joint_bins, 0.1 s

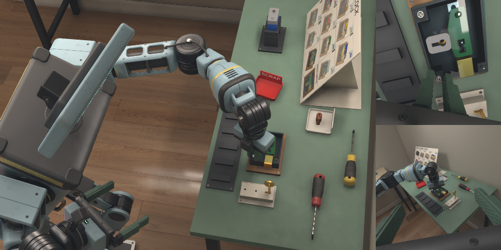R joints 105 63 -6 119 -67 79 9, 403 -263 1255, 54 79 -29, 82 -57 -1, 110. L joints 125 22 -86 71 -90 96 112, 619 138 894, 0 0 -100, 89 -45 0, 15. Torso joints 323. Base. Camera 765 -792 2355, -20 55 -81, 97 22 -9

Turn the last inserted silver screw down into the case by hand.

128 128 128 128 128 128 128 255 128 128 128 128 128 128 128 35 128 128 128 128
